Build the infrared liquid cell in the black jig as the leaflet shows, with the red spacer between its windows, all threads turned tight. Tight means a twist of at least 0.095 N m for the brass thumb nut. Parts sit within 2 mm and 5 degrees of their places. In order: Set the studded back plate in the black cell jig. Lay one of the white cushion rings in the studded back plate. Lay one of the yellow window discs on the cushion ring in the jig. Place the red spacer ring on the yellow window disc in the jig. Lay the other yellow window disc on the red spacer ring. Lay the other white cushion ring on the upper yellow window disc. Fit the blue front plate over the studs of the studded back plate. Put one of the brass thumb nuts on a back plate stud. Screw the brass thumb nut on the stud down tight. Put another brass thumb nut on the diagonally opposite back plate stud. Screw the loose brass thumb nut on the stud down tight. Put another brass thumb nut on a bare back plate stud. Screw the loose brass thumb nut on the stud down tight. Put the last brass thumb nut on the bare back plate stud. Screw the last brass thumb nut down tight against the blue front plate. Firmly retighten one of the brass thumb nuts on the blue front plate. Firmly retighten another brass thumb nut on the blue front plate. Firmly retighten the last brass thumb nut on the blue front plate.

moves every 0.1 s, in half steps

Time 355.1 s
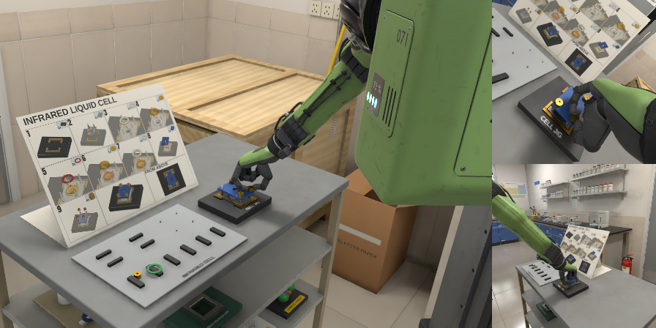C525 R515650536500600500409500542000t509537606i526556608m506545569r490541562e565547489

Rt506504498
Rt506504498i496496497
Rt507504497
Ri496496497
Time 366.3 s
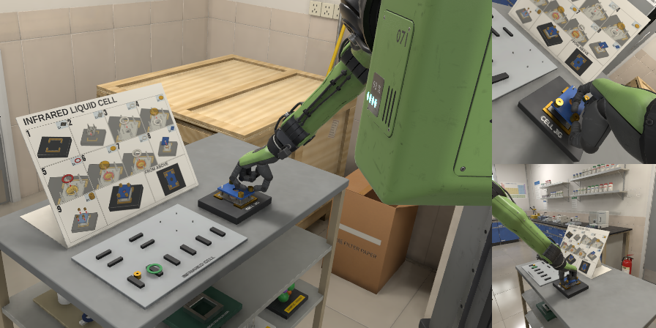C525 R515650536500600500409500542005t511533606i526561608m506545569r490541562e565547489

Rt498504500i501495500
Rt503507499i496493498
Rt505508498i495492497
Rt505505499i496495498
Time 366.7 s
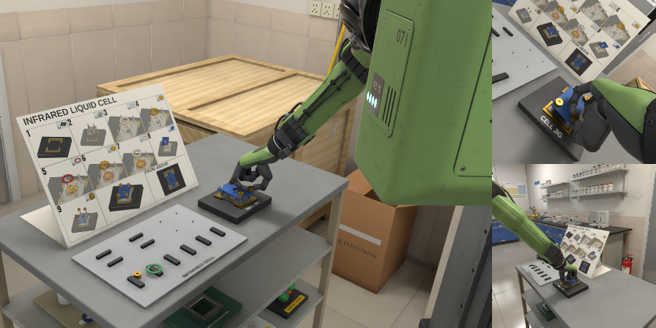C525 R515650536500600500409500542000t509537606i527556607m506545569r490541562e565547489

Rt506504498
hold
Rt506504497i496496497
Rt507504497
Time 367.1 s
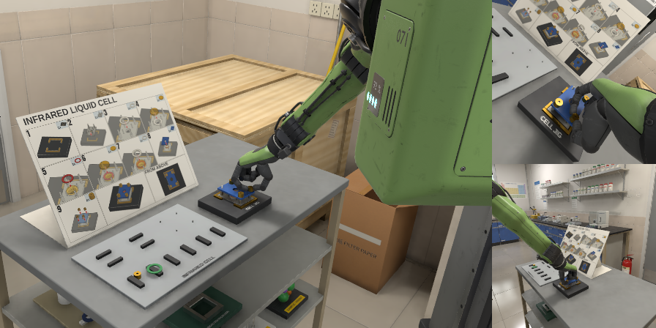C525 R515650536500600500409500542000t511535606i525557608m506545569r490541562e565547489

Rt507505497i496496497
Rt507505497i497495497
Ri497495497
hold
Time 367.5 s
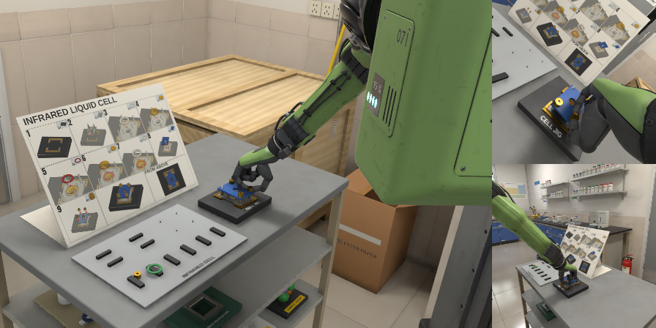C525 R515650537500600500409500542002t517534606i520559608m506545569r490541562e565547489

Rt502499499i499501499
Rt502498499i499504500
Rt501498499i500505500
Rt497499500i503503500
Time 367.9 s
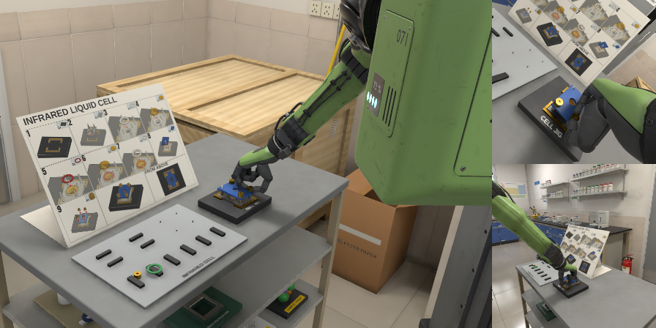C525 R515650536500600500409500542006t519532605i518562608m506545569r490541562e565547489

Rt492500500i507500500
Rt489502500i510497500
Rt491502500i508496500
Rt496504500i503495499
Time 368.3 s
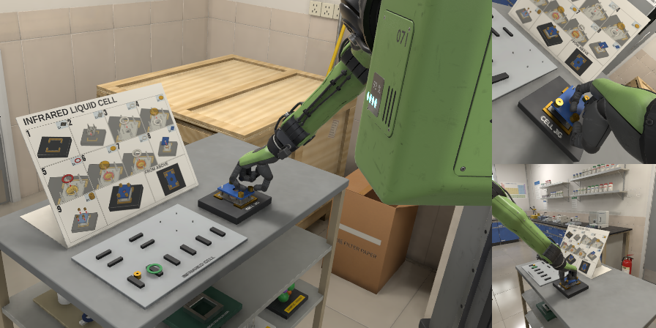C525 R515650536500600500409500542004t509533605i528561608m506545569r490541562e565547489

Rt502506499i498493498
Rt505508499i495492498
Rt506506499
Rt505504499
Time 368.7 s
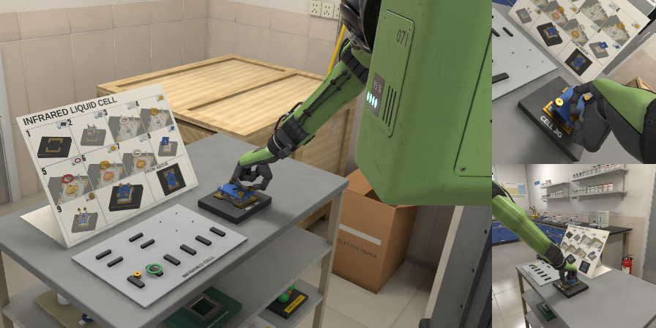C525 R515650536500600500409500542000t509537606i526556608m506545569r490541562e565547489

Rt506504498i497496498
Ri496496497
Rt506504497
Rt507505497i496496497
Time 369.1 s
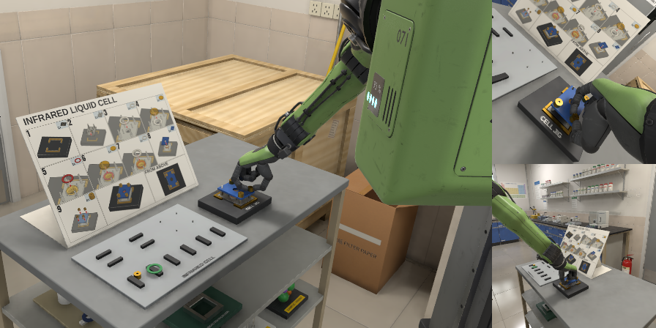C525 R515650536500600500409500542001t512535606i524557608m506545569r490541562e565547489

Rt507505497i496495497
Rt506505497i496495497
Rt505506497
Rt502499500i498500500
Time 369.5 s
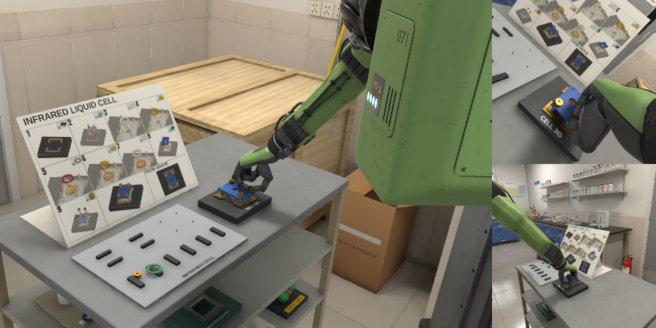C525 R515650536500600500409500542002t517534606i519559608m506545569r490541562e565547489

Rt502499499i499503500
Rt502498499i500505500
Rt500498499i502504499
Rt495499500i506501500
